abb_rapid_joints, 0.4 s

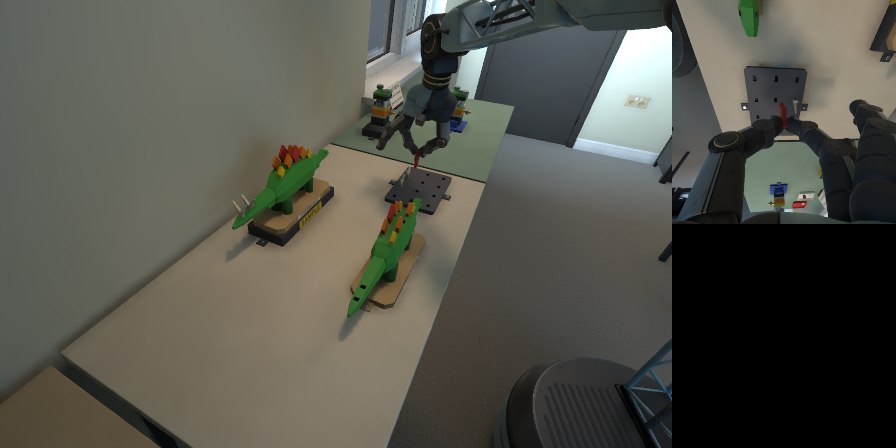R joints -18 58 -71 97 -125 -59 134, 685 -359 166, 2 -20 -98, 93 -34 9, 0, tips 0 -11 174, 30 94 177, 0 10 177, -30 97 176. Torso joints 480. Base. Camera 808 509 569, 8 -79 -61, -99 -12 2
MoveAbsJ [-17.9,58.0,-71.1,97.4,-125.0,-58.9,133.7], vmax, fine, tool0;
g_MoveTo 0.0;
Set_thumb [0.0,-11.4,174.2];
Set_index [30.3,94.5,176.6];
Set_middle [0.0,9.8,177.1];
Set_ring [-30.3,96.7,175.7];
Set_torso [479.8];
Set_base [0.0,0.0,0.0];

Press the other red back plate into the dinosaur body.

MoveAbsJ [-26.8,57.3,-74.6,94.6,-127.5,-64.2,143.1], vmax, fine, tool0;
Set_thumb [0.0,24.6,151.2];
Set_index [30.3,94.3,176.7];
Set_middle [0.0,-44.2,134.1];
Set_ring [-30.3,95.1,176.5];
